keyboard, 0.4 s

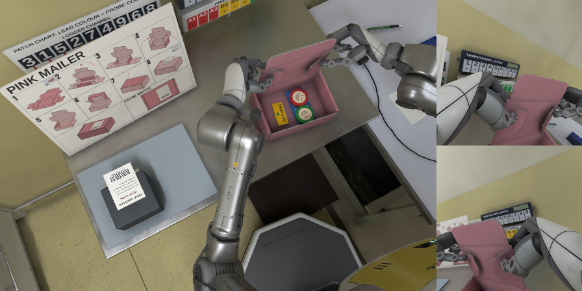R 265 796 474, -83 54 -12, -31 -27 91, 5, tips 15 29 133, 19 52 134, 7 47 75, -11 45 66. L 124 797 428, 74 53 42, 32 27 -91, 2, tips 15 -31 133, 19 -51 133, 7 -47 74, -11 -45 65. Base. Camera 975, 0 96 28, 100 0 0

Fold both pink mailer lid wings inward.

R> d1 s4 i4 q4 z2 thumb 0 -10 2 index -2 9 3 middle 0 0 1 L> d2 s3 i2 e4 j3 z2 thumb 0 11 3 index -1 -9 4 middle 0 0 2 ring 0 1 1
